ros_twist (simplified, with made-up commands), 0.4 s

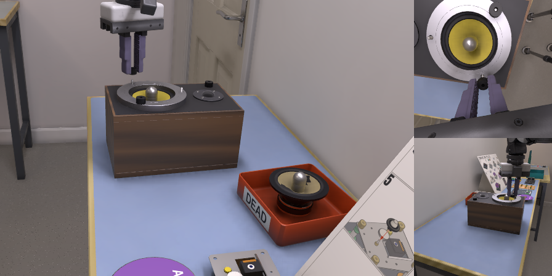R 613 5 176, 0 0 -100, -99 -16 0, 17. Base. Camera 303 -763 433, 49 75 -44, 86 -51 8

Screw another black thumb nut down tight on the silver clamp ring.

twist: {linear: {x: 0.000, y: 0.001, z: -0.024}, angular: {x: 0.00, y: 0.00, z: 0.00}}
gripper: {position: 0.009}
cmd_vel: {linear: {x: 0.000, y: 0.000}, angular: {z: 0.000}}
